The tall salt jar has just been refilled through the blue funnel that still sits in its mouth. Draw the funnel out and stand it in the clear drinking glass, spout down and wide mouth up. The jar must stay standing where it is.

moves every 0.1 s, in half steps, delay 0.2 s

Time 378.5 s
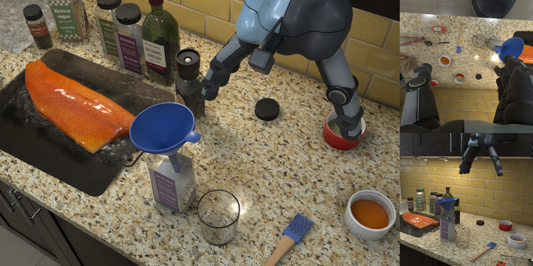C552 R525606352501600501416500554152t500408676i530590678m500590678r470590678e418507315

hold
R492502503500498500500t500503500i500497500m500497500r500497500
R477506510498494500500t500505500i500495500m500495500r500495500
R456512523498488498500
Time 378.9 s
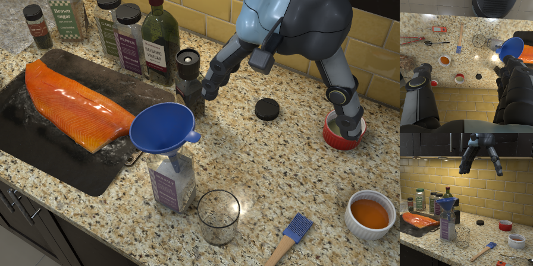C552 R525606352501600501416500553152t500408676i530590678m500590678r470590678e418507315

R435516533496480496500t500503500i500499500m500499500r500499500
R423518541496474496500t500506502i500497501m500497501r500497501
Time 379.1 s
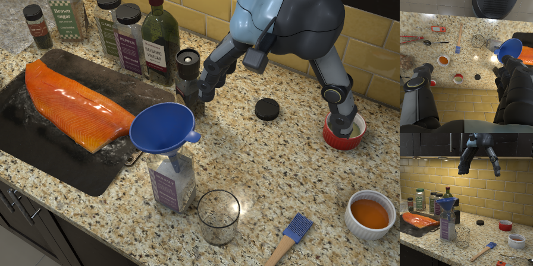C552 R522607353501600500414501551151t500412676i530586679m500586679r470586679e417507314

R417520544494468496500t500500499i500499500m500499500r500499500
R419524542494464496500t500502500i500499500m500499500r500499500
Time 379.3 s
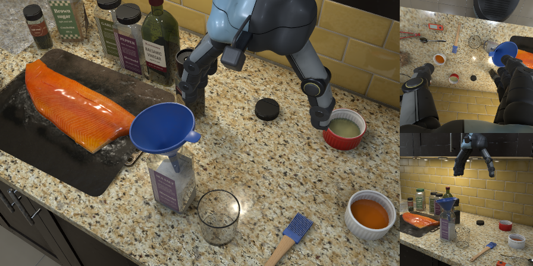C552 R515609357502600499410503544149t500413676i530585678m500585678r470585678e413506313

R421526542492462495500t500508502i500496501m500496501r500496501
R423528539492464495500t500499500i500501500m500501500r500501500
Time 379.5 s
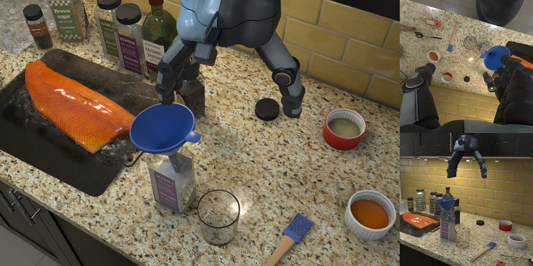C552 R507611361505600497406505534145t500415677i530584679m500584679r470584679e408505312

R425532541494464496500t500505501i500498500m500498500r500498500
R423540541494464496500t500496498i500501499m500501499r500501499
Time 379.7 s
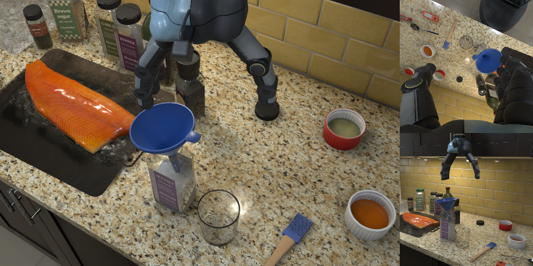C552 R499614365507600495403508521141t500418678i530582679m500582679r470582679e404504310

R423550539494464496500t500501500
R433560535494470496500t500496498
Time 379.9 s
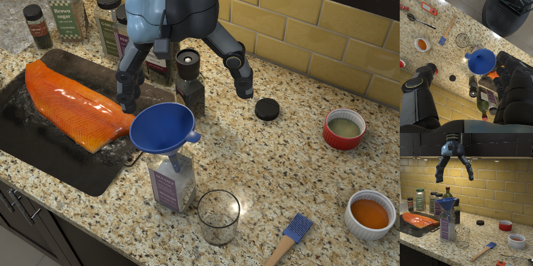C552 R492617369510599494401510508140t500418678i530582679m500582679r470582679e400503309

R452564527496478498500t500497499
R471558516498488500500
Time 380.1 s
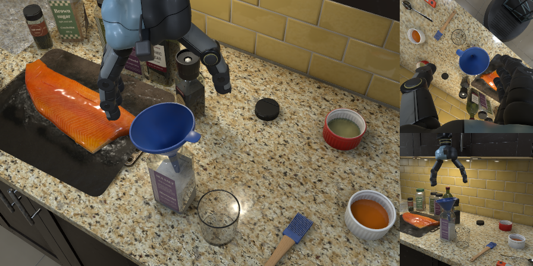C552 R484622373512599493401512496142t500417677i530583678m500583678r470583678e398503308

R488544505
R498526500
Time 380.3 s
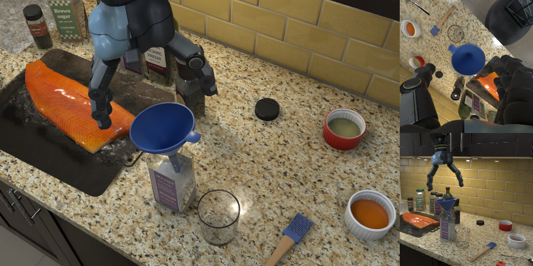C552 R480629376514599492401513489144t500415676i530583678m500583678r470583678e398503309

hold
hold
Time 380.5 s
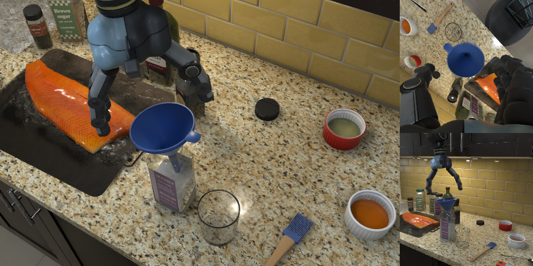C552 R479633376514599492402513488145t500415676i530583678m500583678r470583678e399503311

hold
R500500500
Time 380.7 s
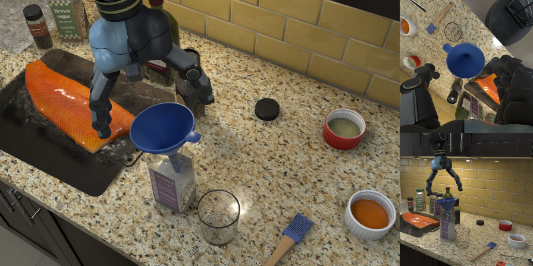C552 R479634376513599492401512488145t500414676i530583678m500583678r470583678e400504311

hold
hold
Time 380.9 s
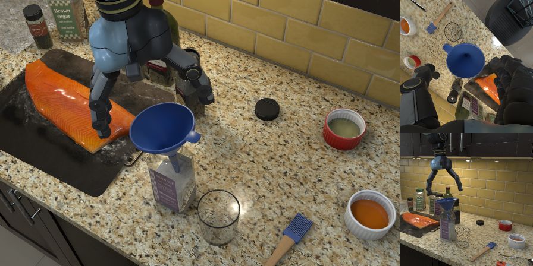C552 R479634376513599493401512488145t500414676i530583678m500583678r470583678e400504311

R500502500t500501500
R502512500500498500500t500504500i500497500m500497500r500497500
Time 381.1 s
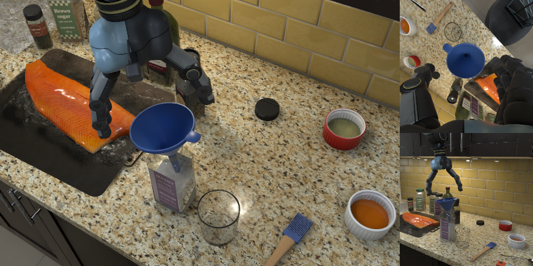C552 R479634376513599493401512488145t500414676i530583678m500583678r470583678e400504311

R504526500500496500500t500508500i500493500m500493500r500493500
R508544501500496500500t500510500i500491500m500491500r500491500
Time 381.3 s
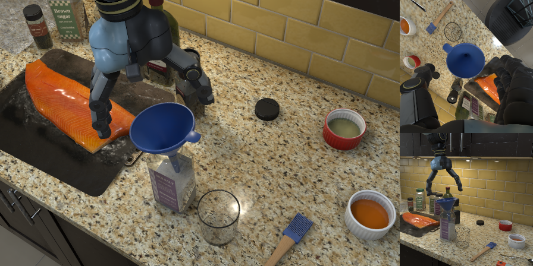C552 R479634376513599493401512488145t500415676i530583678m500583678r470583678e400504312

R510556499500494500500t500509500i500490500m500490500r500490500
R510560499t500507500i500496500m500496500r500496500
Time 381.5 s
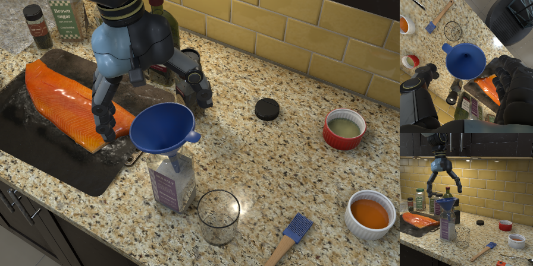C552 R479637376513599493402512486134t500420676i530578678m500578678r470578678e401504313

R508554497t500505500i500496500m500496500r500496500
R504542496t500502500i500501500m500501500r500501500
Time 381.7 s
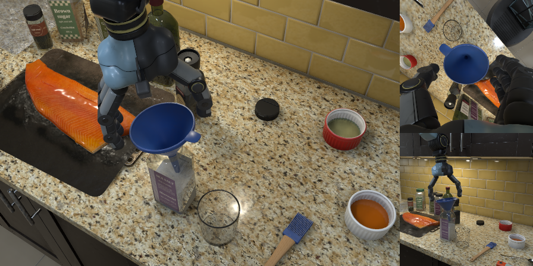C552 R480643376513599493402512485123t500426676i530572678m500572678r470572678e404505315

R502528496t500497500i500498500m500498500r500498500
R502512498i500499500m500499500r500499500
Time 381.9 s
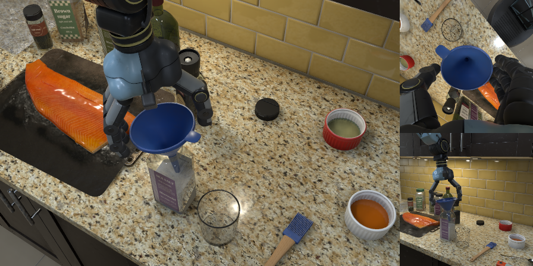C552 R481648376514599493402512484119t500428676i530571678m500571678r470571678e407505318

Rt500501500i500496500m500496500r500496500
Rt500501500i500500499m500500499r500500499
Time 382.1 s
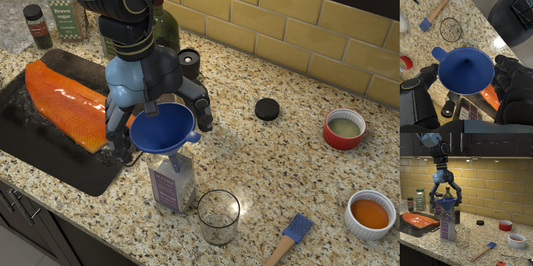C552 R481651375514599493402512484120t500427677i530571678m500571678r470571678e409506319

Rt500505500i500499500m500499500r500499500
Rt500502499i500499500m500499500r500499500
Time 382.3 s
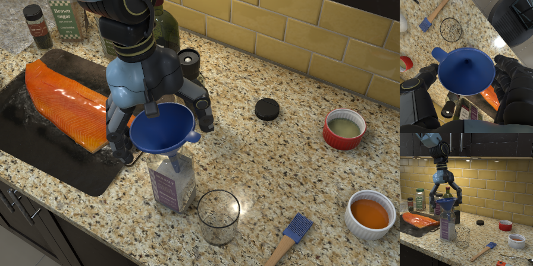C552 R481651375514599493402512484119t500427677i530569678m500569678r470569678e409506320

Rt500505499i500495500m500495500r500495500
R500498500t500507499i500492500m500492500r500492500
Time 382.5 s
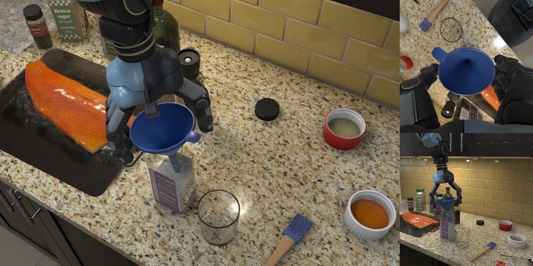C552 R481651375514599493402512484117t500429676i530569678m500569678r470569678e409506320

Rt500510500i500489500m500489500r500489500
R500496500t500509500i500489500m500489500r500489500
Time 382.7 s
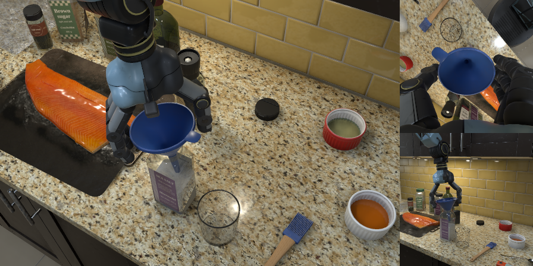C552 R481651375514599493402512484112t500431676i530566678m500566678r470566678e409506320

R500494500t500507500i500488500m500488500r500488500
R500492502t500494500i500489500m500501500r500489500
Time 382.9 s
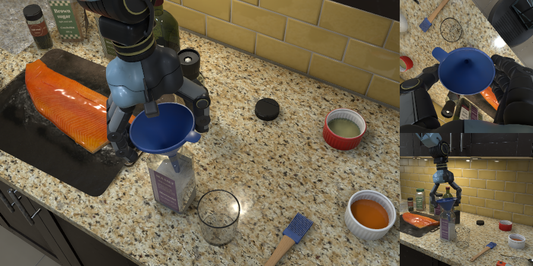C552 R481651375514599493402512484100t500437676i530560678m500560678r470560678e409506320

R498490502t500497500i500501500m500499500r500501500
R498486502t500501500i500502500m500498500r500502500
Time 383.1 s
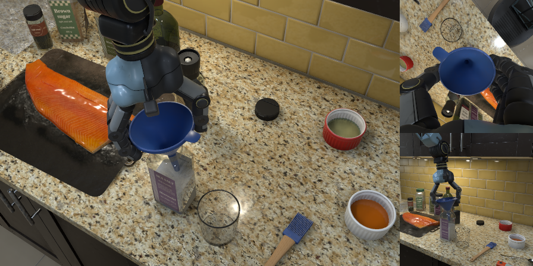C552 R481650375514599493402512484097t500438676i530553678m500558678r470553678e408506319

R498476500t500508501i500501500m500496500r500501500
R496464502t500509501i500498500r500498500
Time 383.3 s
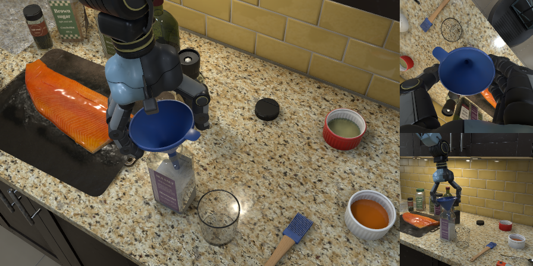C552 R481649376514599493402512484102t500434676i530552678m500559678r470552678e408506319

R494454502498500500500m500495501
R494444504t500509500i500494500m500490500r500495500
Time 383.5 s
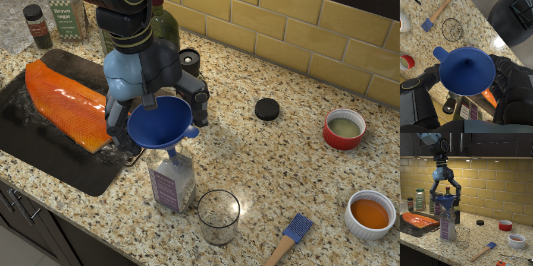C552 R481646376514599493402513484099t500436676i530553678m500559678r470552678e407505318

R496438504m500489500
R496440504
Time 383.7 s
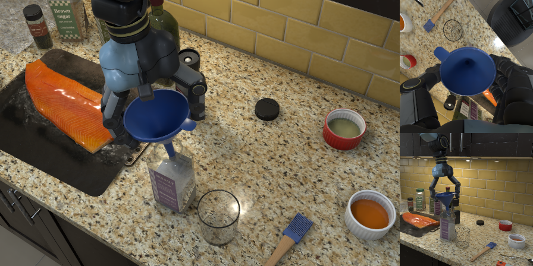C552 R480642376514599493402513484098t500438676i530552678m500560678r470552678e404505316

R494450502
R496464502
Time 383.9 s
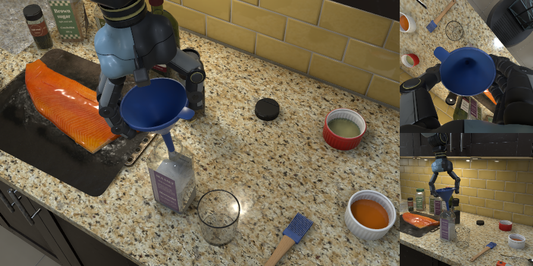C552 R480635376514599493402513484096t500439676i530550678m500558678r470550678e402504313

R498480502
hold
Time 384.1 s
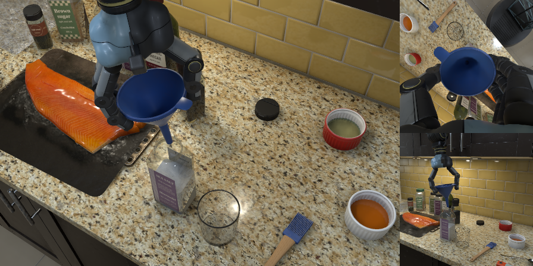C552 R479630377514599493402513484096t500439676i530550678m500558678r470549678e399503311

hold
R500500500
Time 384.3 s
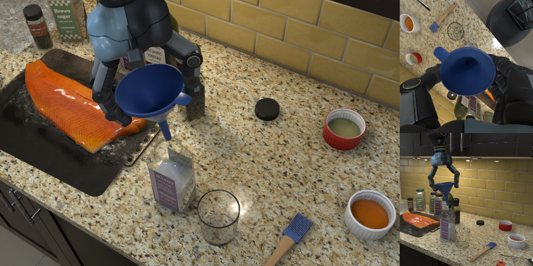C552 R479629377514599493402513484096t500439676i530550678m500558678r470549678e398503310

hold
R502500498
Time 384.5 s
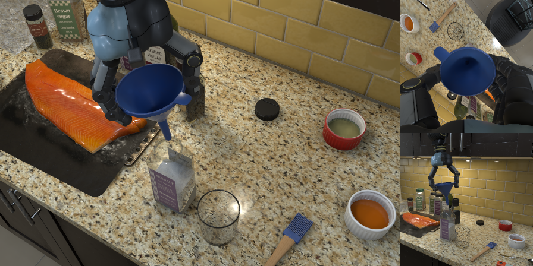C552 R479629377514599492402513484096t500439676i530550678m500558678r470549678e398503310

R513500489
R526500476500498502500
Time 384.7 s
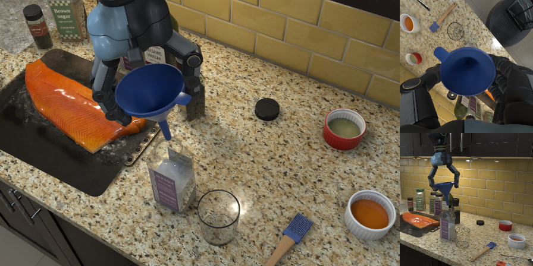C552 R479629377514599492402513484096t500439676i530550678m500558678r470549678e398503310

R545504459502494506500
R562510448501492508500
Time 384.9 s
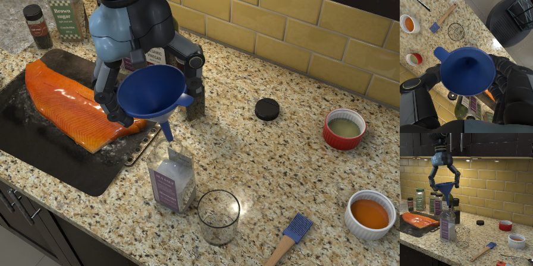C552 R481629376514599492402513484096t500439676i530550678m500558678r470549678e398503310

R573520439501490510500
R575534437501490510500
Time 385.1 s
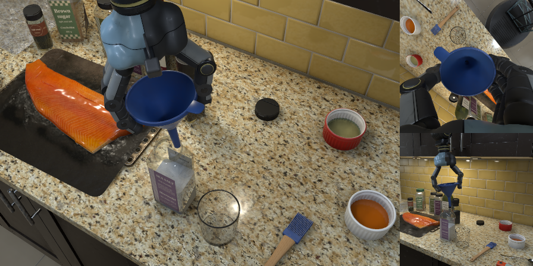C552 R485629371512599493402510482096t500439676i530550678m500558678r470549678e400503310

R570554441503490510500
R562568450503490510500
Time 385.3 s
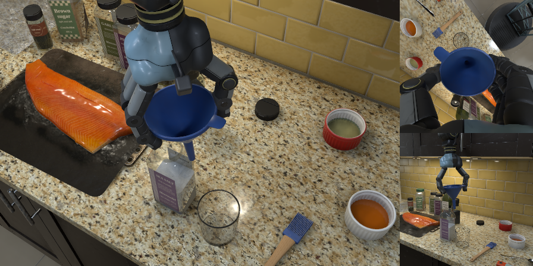C552 R493632365508599494403507478096t500439676i530550678m500558678r470549678e403504311

R543576465501490508500
R528572478502492506500
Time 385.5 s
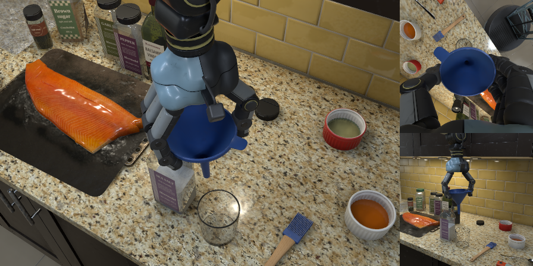C552 R500637359504600495403503475096t500439676i530550678m500558678r470549678e409505314

R513556489502496504500
R506536496502498502500
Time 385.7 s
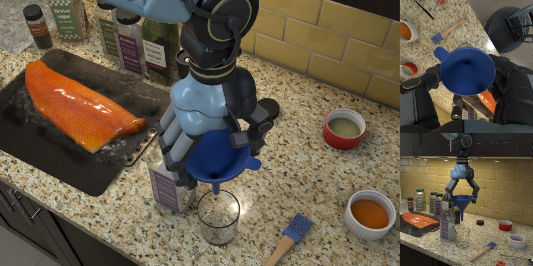C552 R504645356501600496404500472096t500439676i530550678m500558678r470549678e417507317

R500518500500498500500
hold
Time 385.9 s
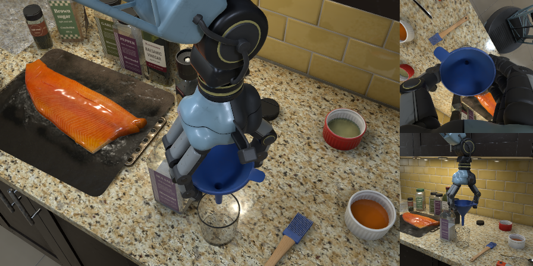C552 R505651355500600497404499471096t500439676i530550678m500558678r470549678e422509319

hold
hold
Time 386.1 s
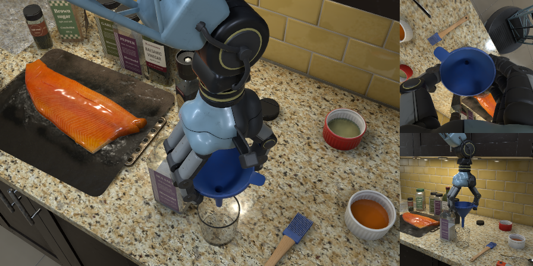C552 R505652355500600497405499470096t500439676i530550678m500558678r470549678e423510319

hold
R500514500
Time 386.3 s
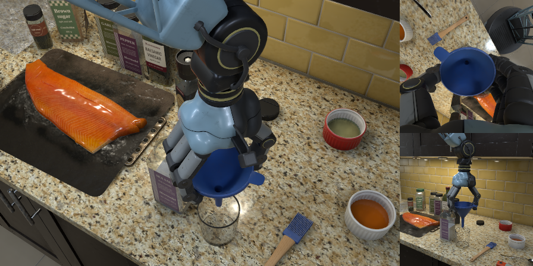C552 R505652355500600497405499470096t500439676i530550678m500558678r470549678e423510319

R500532500
R502558500
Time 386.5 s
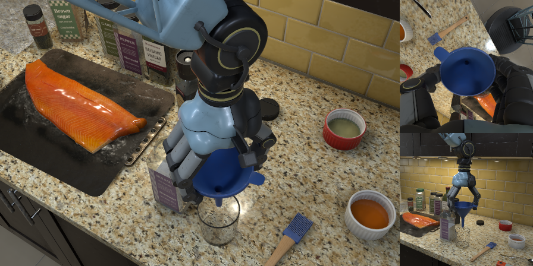C552 R505652355500600497405499470096t500439676i530550678m500558678r470549678e423510319

R502572500
R500576498e556522508
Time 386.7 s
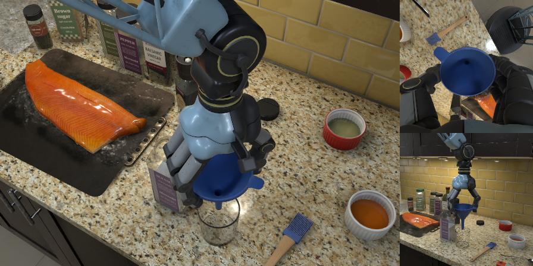C552 R505656355500600497405499470096t500439676i530550678m500558678r470549678e425510320

R500570498e559522494
R500556498e551520488
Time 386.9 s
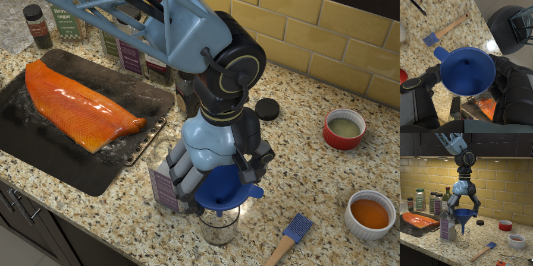C552 R505664355500600496405498470096t500439676i530550678m500558678r470549678e429512323

R500540500500500500500e537516489
R498526500e527512490
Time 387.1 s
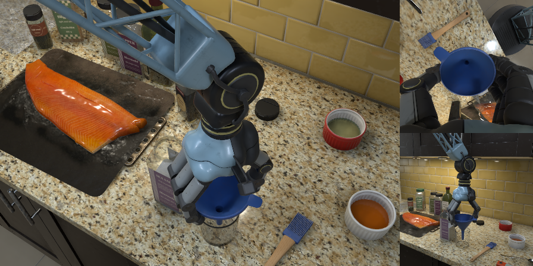C552 R505671355500600496405498470096t500439676i530550678m500558678r470549678e435514322

R500520498e521508491
R500512498e512504495
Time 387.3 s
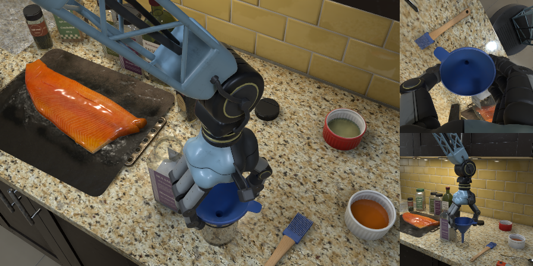C552 R505675355499600496405498470096t500439676i530550678m500558678r470549678e439516321

R500504500e504502498
Rt500509500i500497500m500491501r500496500
